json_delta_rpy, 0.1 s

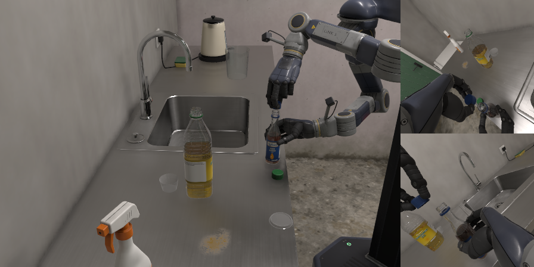R 445 -221 85, 97 -4 -25, -3 -100 6, 38, tips 17 21 124, 22 74 125, 5 74 125, -12 72 122, -27 69 109. L 457 -208 221, 0 -1 -100, -95 -31 0, 19, tips 15 -31 124, 24 -65 125, 5 -64 125, -10 -43 56, -22 -42 51. Camera 1326 551 729, -53 -70 -47, -79 62 -4

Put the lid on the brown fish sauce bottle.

{"right": {"grip": 0.24}, "left": {"position": {"x": -1.8, "y": -1.7, "z": -7.2}, "rotation": {"roll": 0.1, "pitch": 0.0, "yaw": 0.3}, "grip": 0.04, "thumb": {"thumb_x": -1.1, "thumb_y": 0.9, "thumb_z": 0.1}}}
